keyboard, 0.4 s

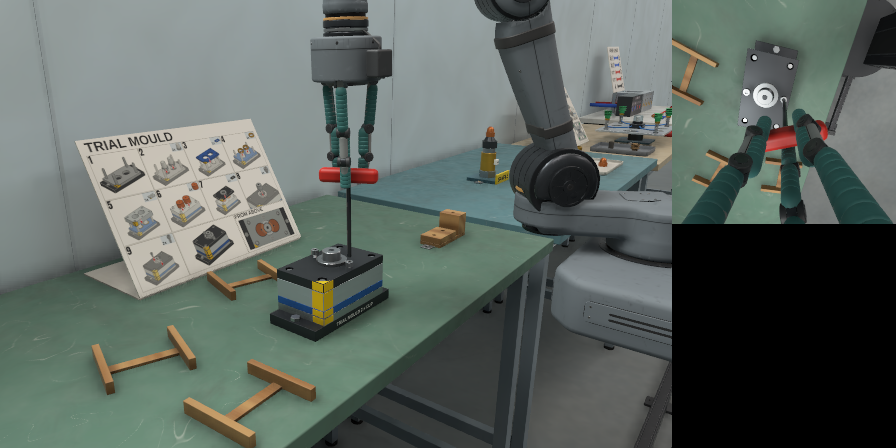R 18 176 811, 2 100 1, 96 -2 28, 29. Base. Camera 411, 0 30 95, 100 1 0

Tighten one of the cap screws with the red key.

> f10 w1 e1 x9
